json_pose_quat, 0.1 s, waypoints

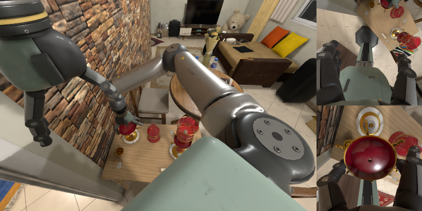R 530 -142 234, 0 -1 -100, -13 -99 1, 96, tips 0 -59 145, 23 89 140, 0 55 146, -23 89 140. L 336 -28 671, 0 0 -100, 0 -100 0, 126, tips 0 76 145, 23 -74 147, 0 -74 147, -23 -74 147. Base. Camera 117 -51 860, 52 -42 -74, -63 -78 0
{"right": {"position": [0.530, -0.142, 0.234], "rotation": [0.005, 0.998, -0.065, 0.000], "gripper": 0.096, "thumb": [0.000, -0.059, 0.145], "index": [0.023, 0.089, 0.140], "middle": [0.000, 0.055, 0.146], "ring": [-0.023, 0.089, 0.140]}, "left": {"position": [0.336, -0.028, 0.671], "rotation": [0.001, -1.000, 0.000, 0.001], "gripper": 0.126, "thumb": [0.000, 0.076, 0.145], "index": [0.023, -0.074, 0.147], "middle": [0.000, -0.074, 0.147], "ring": [-0.023, -0.074, 0.147]}, "base": [0.000, 0.000, 0.000]}

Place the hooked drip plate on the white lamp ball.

{"right": {"position": [0.541, -0.148, 0.234], "rotation": [0.006, 0.998, -0.065, 0.000], "gripper": 0.080, "thumb": [0.000, -0.028, 0.144], "index": [0.023, 0.090, 0.140], "middle": [0.000, 0.009, 0.139], "ring": [-0.023, 0.090, 0.140]}, "left": {"position": [0.335, -0.028, 0.671], "rotation": [0.000, -1.000, 0.000, 0.001]}}
